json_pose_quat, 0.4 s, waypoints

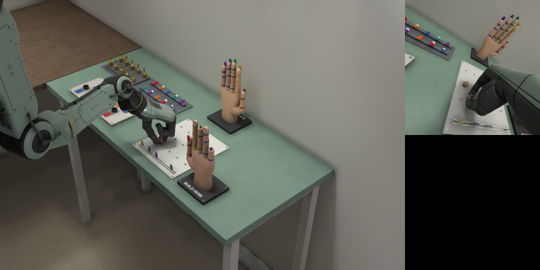R 506 235 21, 0 0 -100, 100 0 0, 0, tips 19 42 148, 21 72 150, 8 52 85, -13 48 75. Base. Camera 74 -1067 1066, 32 73 -60, 91 -41 0
{"arm": {"position": [0.506, 0.235, 0.021], "rotation": [0.001, 0.708, 0.706, 0.002], "gripper": 0.000, "thumb": [0.019, 0.042, 0.148], "index": [0.021, 0.072, 0.150], "middle": [0.008, 0.052, 0.085], "ring": [-0.013, 0.048, 0.075]}, "base": [0.000, 0.000, 0.000]}

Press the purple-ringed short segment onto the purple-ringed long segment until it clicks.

{"arm": {"position": [0.511, 0.210, 0.058], "rotation": [0.002, 0.703, 0.711, 0.003], "thumb": [0.021, 0.055, 0.144], "index": [0.023, 0.060, 0.146], "middle": [0.008, 0.052, 0.079], "ring": [-0.013, 0.050, 0.071]}}
